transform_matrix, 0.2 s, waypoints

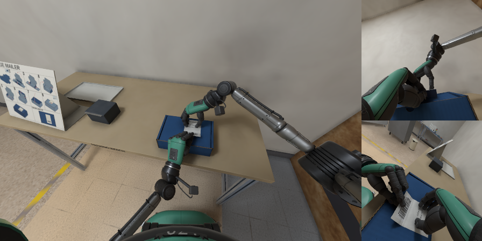R 489 -48 887, -7 2 -100, 22 97 1, 29, tips 13 25 124, 21 70 125, 4 69 124, -12 71 121, -28 73 110. L 425 -42 894, 80 -52 -29, -43 -15 -89, 0, tips 15 -40 123, 17 -51 125, 6 -45 63, -10 -43 56, -22 -41 51. Base. Head 0 42. Camera 128 1 1315, 67 1 -74, 1 -100 0
right matrix: -0.972 0.223 -0.071 0.489 0.222 0.975 0.022 -0.048 0.075 0.006 -0.997 0.887; gripper: 0.029; thumb: 0.013 0.025 0.124; index: 0.021 0.070 0.125; middle: 0.004 0.069 0.124; ring: -0.012 0.071 0.121; little: -0.028 0.073 0.110
left matrix: -0.424 -0.426 0.799 0.425 -0.839 -0.149 -0.524 -0.042 0.342 -0.893 -0.294 0.894; gripper: 0.000; thumb: 0.015 -0.040 0.123; index: 0.017 -0.051 0.125; middle: 0.006 -0.045 0.063; ring: -0.010 -0.043 0.056; little: -0.022 -0.041 0.051
base: 0.000 0.000 0.000
head: 0.007 0.729

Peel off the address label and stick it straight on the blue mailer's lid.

right matrix: -0.971 0.223 -0.088 0.485 0.222 0.975 0.021 -0.049 0.090 0.001 -0.996 0.877; gripper: 0.035; thumb: 0.021 0.022 0.125; middle: 0.004 0.073 0.127; little: -0.027 0.073 0.110
left matrix: -0.424 -0.426 0.799 0.427 -0.839 -0.149 -0.524 -0.042 0.342 -0.893 -0.294 0.897; thumb: 0.015 -0.039 0.123; index: 0.017 -0.053 0.125; ring: -0.010 -0.042 0.056; little: -0.021 -0.041 0.051
head: 0.006 0.729
